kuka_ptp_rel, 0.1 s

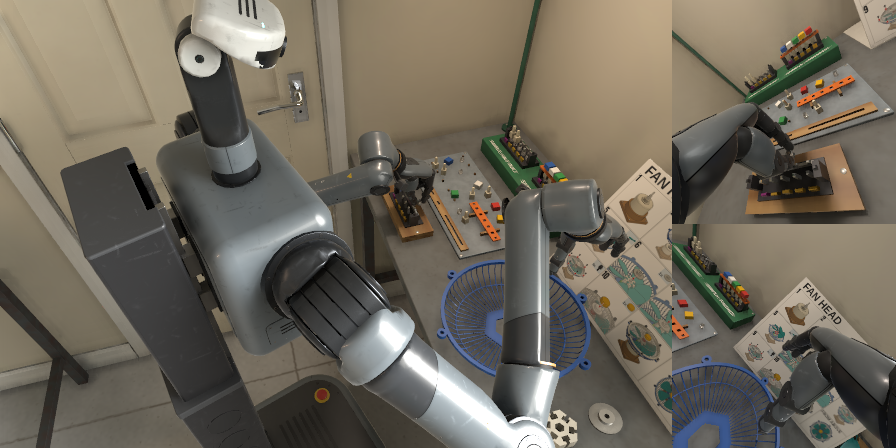R joints 22 49 -19 125 34 -89 43, 560 -233 193, 0 0 -100, 100 0 0, 96, tips 17 -13 122, 29 106 123, 6 107 125, -18 107 121. L joints 0 20 -27 123 -3 -79 35, 508 157 60, 6 -2 -100, -100 -2 -6, 0, tips 16 -34 124, 24 -56 126, 6 -44 67, -13 -41 60. Torso joints 664. Base. Camera -68 -530 897, 31 62 -72, 86 -51 -7

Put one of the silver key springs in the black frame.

R: PTP_REL {A1 0.05, A2 -0.02, A3 -0.04, A4 -0.11, A5 0.01, A6 0.04, A7 -0.03}
L: PTP_REL {A1 -0.90, A2 -0.17, A3 -0.76, A4 0.98, A5 -1.19, A6 -0.67, A7 0.54}
L: GRIP(0.2)
